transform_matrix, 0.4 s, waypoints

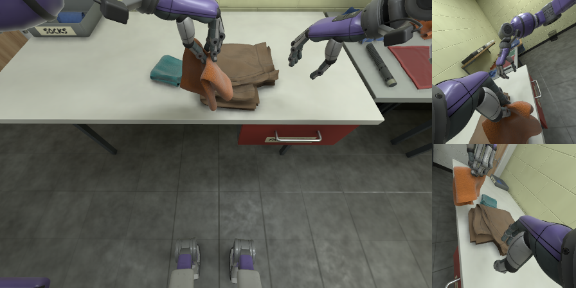R 543 -229 962, 6 6 -100, 70 71 9, 47, tips 15 16 124, 21 78 125, 4 78 125, -12 78 122. L 502 12 1023, 8 -23 -97, -33 91 -24, 3, tips 14 -33 124, 22 -51 126, 9 -51 126, -13 -47 121. Base. Head 0 62. Camera 164 -1 1251, 47 0 -88, 0 -100 0
right matrix: -0.709 0.702 0.064 0.543 0.705 0.707 0.058 -0.229 -0.005 0.086 -0.996 0.962; gripper: 0.047; thumb: 0.015 0.016 0.124; index: 0.021 0.078 0.125; middle: 0.004 0.078 0.125; ring: -0.012 0.078 0.122
left matrix: -0.939 -0.334 0.081 0.502 -0.344 0.911 -0.229 0.012 0.002 -0.242 -0.970 1.023; gripper: 0.003; thumb: 0.014 -0.033 0.124; index: 0.022 -0.051 0.126; middle: 0.009 -0.051 0.126; ring: -0.013 -0.047 0.121
base: 0.000 0.000 0.000
head: 0.001 1.083

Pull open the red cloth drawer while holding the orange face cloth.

right matrix: -0.709 0.702 0.064 0.542 0.705 0.707 0.057 -0.228 -0.005 0.086 -0.996 0.962; ring: -0.012 0.079 0.121
left matrix: -0.939 -0.334 0.081 0.502 -0.344 0.911 -0.229 0.013 0.003 -0.243 -0.970 1.023; gripper: 0.000; thumb: 0.020 -0.076 0.103; index: 0.018 -0.024 0.112; middle: 0.005 -0.039 0.119
base: -0.008 -0.030 0.000
